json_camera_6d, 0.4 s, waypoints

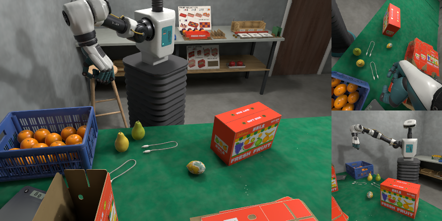R -246 -100 799, -42 76 50, 90 38 19, 13, tips 17 27 107, 18 67 108, 6 43 74, -10 40 66, -22 39 60. Base. Camera 781, 0 -84 -55
{"arm": {"position": [-0.246, -0.100, 0.799], "rotation": [0.049, -0.530, 0.847, 0.905, 0.383, 0.187], "gripper": 0.013, "thumb": [0.017, 0.027, 0.107], "index": [0.018, 0.067, 0.108], "middle": [0.006, 0.043, 0.074], "ring": [-0.010, 0.040, 0.066], "little": [-0.022, 0.039, 0.060]}, "base": [0.000, 0.000, 0.000]}

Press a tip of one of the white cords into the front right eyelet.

{"arm": {"position": [-0.244, -0.015, 0.853], "rotation": [0.050, -0.534, 0.844, 0.902, 0.386, 0.191], "gripper": 0.013, "thumb": [0.017, 0.027, 0.107], "index": [0.018, 0.067, 0.108], "middle": [0.006, 0.043, 0.074], "ring": [-0.010, 0.040, 0.066], "little": [-0.021, 0.039, 0.060]}, "base": [0.000, 0.000, 0.000]}
